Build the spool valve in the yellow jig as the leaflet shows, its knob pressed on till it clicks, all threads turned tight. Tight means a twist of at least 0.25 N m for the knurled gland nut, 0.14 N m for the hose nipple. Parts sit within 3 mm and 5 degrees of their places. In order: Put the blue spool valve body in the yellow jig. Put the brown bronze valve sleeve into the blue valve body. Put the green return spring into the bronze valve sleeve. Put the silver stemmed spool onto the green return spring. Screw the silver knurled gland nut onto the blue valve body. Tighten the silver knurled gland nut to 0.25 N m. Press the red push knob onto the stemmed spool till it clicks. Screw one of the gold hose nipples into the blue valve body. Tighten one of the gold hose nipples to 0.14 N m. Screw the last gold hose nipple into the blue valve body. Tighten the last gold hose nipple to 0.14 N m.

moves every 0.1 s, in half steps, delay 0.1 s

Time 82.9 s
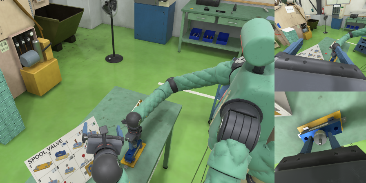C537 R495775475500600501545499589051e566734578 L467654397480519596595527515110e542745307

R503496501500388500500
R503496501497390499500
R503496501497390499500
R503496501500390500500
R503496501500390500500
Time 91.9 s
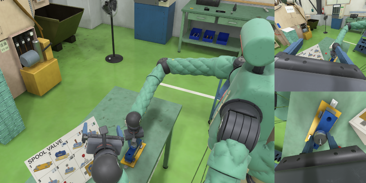C537 R495776475500600500401500483042e550700586 L467654397480519596595527515110e542745307

R503498501500610500500
R503498501500610500500
R503498501500610500500
R504498500500610500500
R504498500498610501500
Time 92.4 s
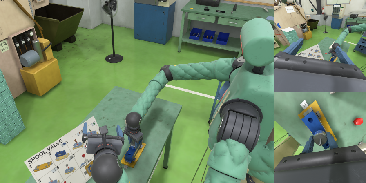C537 R495776475500600501443499582042e557716584 L467654397480519596595527515110e542745307

R504498500498608501500
R504498500499610498500
R504498500499612498500
R503498501498610501500
R502498499498610501500
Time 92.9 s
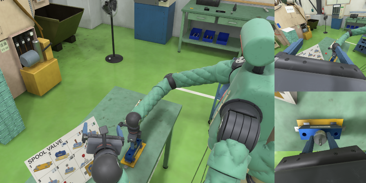C537 R495776475500600501531499595042e562728581 L467654397480519596595527515110e542745307

R504498498500610500500
R504498498498612501500
R504498498497612499500
R502498499497612499500
R502498499500604500500
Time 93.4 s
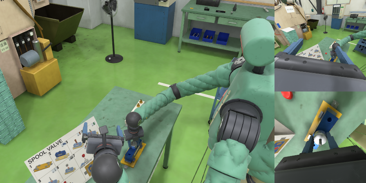C537 R495776475500600500599500511042e573748570 L467654397480519596595527515110e542745307

R502498499500564500500
hold
hold
hold
R502498499500500500510
R502498499500500500509
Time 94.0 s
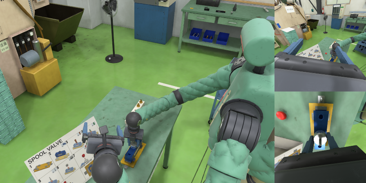C537 R495776475500600501599500483042e576752566 L467654397480519596595527515110e542745307

hold
hold
R503496501498476501500
R503496501498432501500
R504496503500400500500
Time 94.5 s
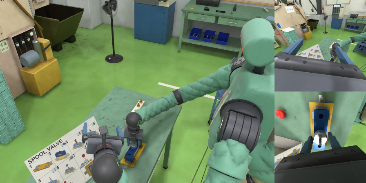C537 R495776474500600500599500490051e575751567 L467654397480519596595527515110e542745307

R504498503500392500500
R503498501500390500500
R503496501500390500500
R503496501500388500500
R502496499498390501500
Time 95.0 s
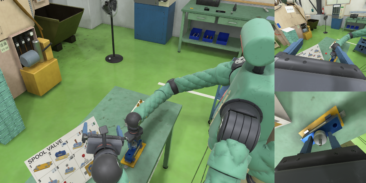C537 R495776475500600501564499577051e566735578 L467654397480519596595527515110e542745307

R502496499498390501500
R503496501500390500500
R503496501500392500500
R503496501500390500500
R503496501500390500500
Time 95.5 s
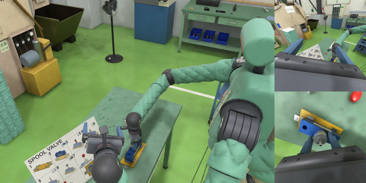C537 R495776474500600501457499590051e557716584 L467654397480519596595527515110e542745307

R503496501500390500500
R503496501499390498500
R503498501499392498500
R503498501498388501500
R503496501498392501500
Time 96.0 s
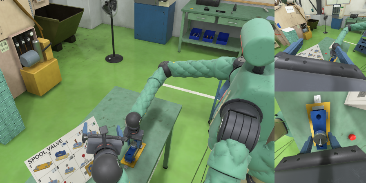C537 R495776475500600501402500519051e551705586 L467654397480519596595527515110e542745307

R503496501500392500500
R503496501500390500500
R503496501500392500500
R503496501500390500500
R503498501500414500500
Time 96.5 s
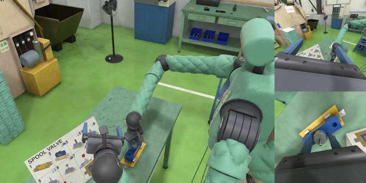C537 R495776475500600500441500419051e545690586 L467654397480519596595527515110e542745307

R503498501500460500500
hold
R503496501
R503496501500500500460
R503496501500500500460
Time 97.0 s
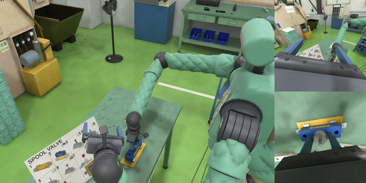C537 R495776475500600501467501406051e545688586 L467654397480519596595527515110e542745307

R503498501500500500460
R503498501500500500490
R503498501500526500490
R503498501500570500490
R503498501500600500500
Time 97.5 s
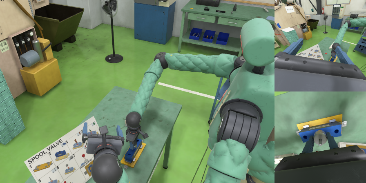C537 R495776475500600501454501411042e545689586 L467654397480519596595527515110e542745307

R503498501500608500500
R503498501500608500500
R503498501500610500500
R503498501498610501500
R503498501498610501500
